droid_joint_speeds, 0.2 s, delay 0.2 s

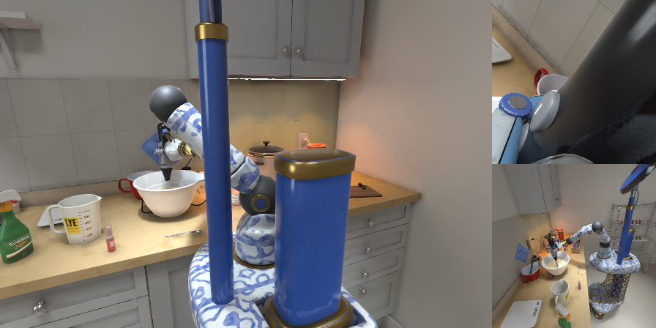R joints -65 42 -71 123 -33 -69 144, 637 201 265, 82 55 -14, 55 -83 0, 4, tips 0 -3 142, 12 12 142, -6 7 137. Torso joints 582. Base. Camera -542 294 497, 89 -38 -25, -39 -92 -1

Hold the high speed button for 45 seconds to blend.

[-0.01, 0.00, 0.01, -0.01, 0.02, 0.02, -0.01, 1.00, 0.000, 0.000, 0.000, 0.000, 0.000, 0.000, 0.000, 0.000, 0.000, 0.000, 0.000, 0.000, 0.00]
